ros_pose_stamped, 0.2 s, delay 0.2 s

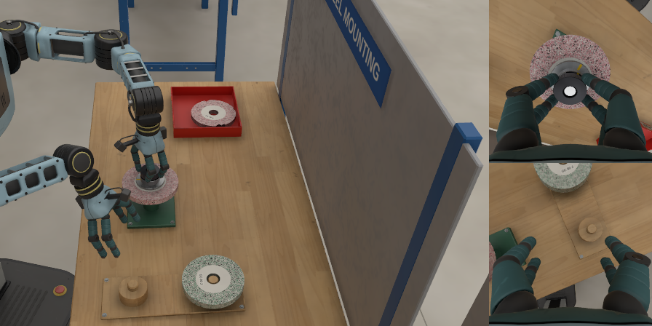R 531 -214 147, 43 -4 -90, -8 -100 0, 98, tips 19 -57 131, 19 57 131, -19 57 131, -19 -57 131. L 527 25 145, 0 0 -100, -72 69 0, 32, tips 19 23 131, 19 -25 131, -19 -26 131, -19 25 131. Base. Camera 917 -1114 1199, -9 76 -65, 98 19 8
right_pose: {position: {x: 0.5306, y: -0.2138, z: 0.1469}, orientation: {x: 0.974, y: -0.039, z: 0.221, w: 0.009}}
right_gripper: {position: 0.0983}
right_thumb: {thumb_x: 0.0186, thumb_y: -0.0570, thumb_z: 0.1310}
right_index: {index_x: 0.0186, index_y: 0.0575, index_z: 0.1308}
right_middle: {middle_x: -0.0186, middle_y: 0.0571, middle_z: 0.1306}
right_ring: {ring_x: -0.0186, ring_y: -0.0572, ring_z: 0.1308}
left_pose: {position: {x: 0.5270, y: 0.0252, z: 0.1452}, orientation: {x: 0.394, y: -0.919, z: 0.001, w: 0.000}}
left_gripper: {position: 0.0316}
left_thumb: {thumb_x: 0.0193, thumb_y: 0.0231, thumb_z: 0.1306}
left_index: {index_x: 0.0186, index_y: -0.0248, index_z: 0.1308}
left_middle: {middle_x: -0.0186, middle_y: -0.0263, middle_z: 0.1308}
left_ring: {ring_x: -0.0186, ring_y: 0.0249, ring_z: 0.1310}
base: {forward: 0.0000, left: 0.0000, turn_left: 0.000}

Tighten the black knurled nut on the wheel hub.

right_pose: {position: {x: 0.5310, y: -0.2136, z: 0.1468}, orientation: {x: 0.974, y: -0.039, z: 0.221, w: 0.010}}
right_gripper: {position: 0.0980}
right_ring: {ring_x: -0.0186, ring_y: -0.0575, ring_z: 0.1307}
left_pose: {position: {x: 0.5275, y: 0.0260, z: 0.1453}, orientation: {x: 0.734, y: -0.679, z: 0.000, w: 0.000}}
left_gripper: {position: 0.0482}
left_thumb: {thumb_x: 0.0183, thumb_y: 0.0316, thumb_z: 0.1306}
left_index: {index_x: 0.0186, index_y: -0.0320, index_z: 0.1308}
left_middle: {middle_x: -0.0186, middle_y: -0.0318, middle_z: 0.1308}
left_ring: {ring_x: -0.0186, ring_y: 0.0304, ring_z: 0.1310}
base: {forward: 0.0000, left: -0.0002, turn_left: 0.000}
